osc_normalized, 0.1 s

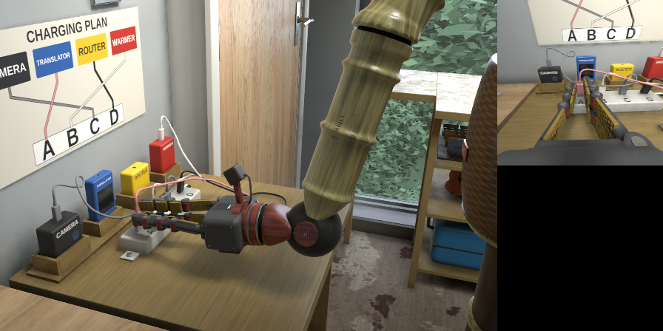R 725 380 58, 99 -9 -13, -9 -100 1, 15. Base. Camera 378 1036 457, 24 -89 -39, -96 -26 1

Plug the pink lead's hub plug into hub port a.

[-0.001, 0.001, -0.010, 0.000, 0.000, 0.000, 1.00, 0.000, 0.000, 0.000]
